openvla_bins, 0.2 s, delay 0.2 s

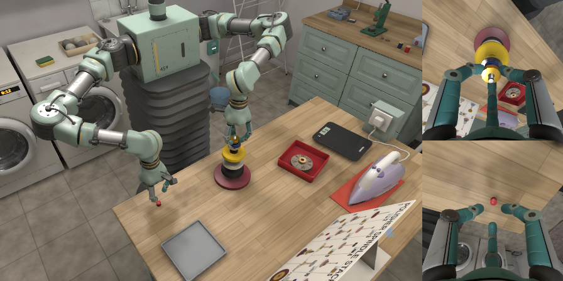R -195 184 1078, 0 73 68, -89 32 -34, 37, tips 0 -27 147, 23 13 147, -23 13 147. L 88 -9 1089, 0 73 68, -27 -65 70, 27, tips 0 20 145, 21 -12 146, -16 -10 146. Base. Camera 941, 0 -73 -68

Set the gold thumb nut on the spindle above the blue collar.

128 128 128 128 128 128 67 128 128 128 128 128 128 128 128 128 128 129 128 128 127 127 37 127 145 136 155 115 145 103 117 145 128 128 128
